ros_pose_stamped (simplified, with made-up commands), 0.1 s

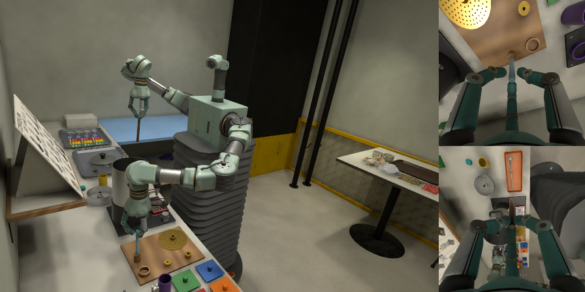R 363 -173 1202, 3 1 -100, -75 66 -2, 9, tips 0 -11 146, 10 6 146, -12 6 146. L 565 276 905, 1 0 -100, -1 100 0, 22, tips 0 19 147, 17 -10 147, -17 -9 146. Base. Camera 909 1035 1573, -63 -69 -35, -77 63 12
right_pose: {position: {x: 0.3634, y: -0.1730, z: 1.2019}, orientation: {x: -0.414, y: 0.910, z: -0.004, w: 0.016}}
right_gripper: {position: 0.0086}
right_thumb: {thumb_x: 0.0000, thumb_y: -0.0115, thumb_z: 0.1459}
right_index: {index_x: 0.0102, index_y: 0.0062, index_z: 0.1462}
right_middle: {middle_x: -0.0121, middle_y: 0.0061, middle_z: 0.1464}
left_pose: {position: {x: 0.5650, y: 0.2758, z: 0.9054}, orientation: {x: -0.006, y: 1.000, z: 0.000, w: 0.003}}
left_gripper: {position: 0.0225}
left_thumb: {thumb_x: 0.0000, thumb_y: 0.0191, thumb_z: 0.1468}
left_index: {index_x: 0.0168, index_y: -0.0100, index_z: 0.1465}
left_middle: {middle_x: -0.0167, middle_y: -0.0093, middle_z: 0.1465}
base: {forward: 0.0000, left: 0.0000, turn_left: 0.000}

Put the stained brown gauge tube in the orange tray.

right_pose: {position: {x: 0.3372, y: -0.2530, z: 1.1798}, orientation: {x: -0.422, y: 0.906, z: -0.014, w: 0.024}}
right_gripper: {position: 0.0000}
right_thumb: {thumb_x: 0.0000, thumb_y: -0.0092, thumb_z: 0.1449}
right_index: {index_x: 0.0065, index_y: 0.0048, index_z: 0.1443}
right_middle: {middle_x: -0.0071, middle_y: 0.0041, middle_z: 0.1444}
left_pose: {position: {x: 0.5649, y: 0.2755, z: 0.9057}, orientation: {x: -0.006, y: 1.000, z: 0.001, w: 0.003}}
left_index: {index_x: 0.0172, index_y: -0.0101, index_z: 0.1466}
left_middle: {middle_x: -0.0166, middle_y: -0.0091, middle_z: 0.1465}
base: {forward: 0.0000, left: -0.0001, turn_left: 0.000}
